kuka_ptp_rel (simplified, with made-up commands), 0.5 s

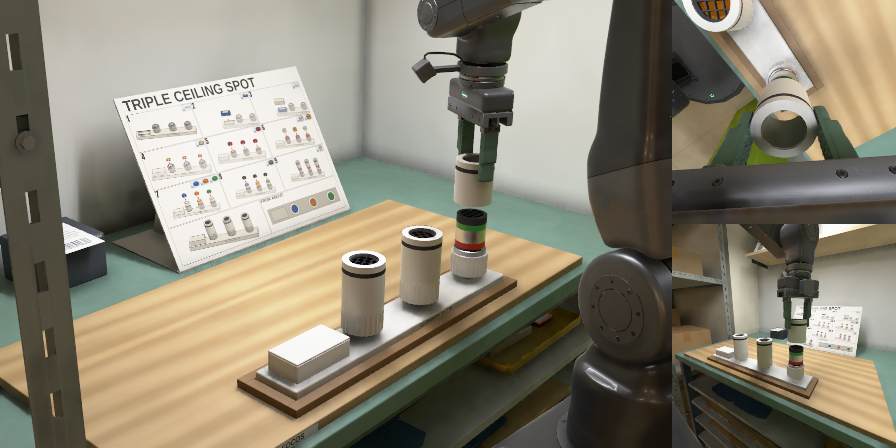R joints 14 17 94 0 68 -79, 429 -160 213, 0 -1 -100, 91 -42 0, 55. Torso joints 469. Base. Camera -293 792 574, 68 -64 -36, -68 -73 1

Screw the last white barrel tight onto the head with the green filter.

PTP_REL {A1 0.11, A2 1.67, A3 2.28, A4 -0.01, A5 -3.94, A6 -0.08}
GRIP(44.3)
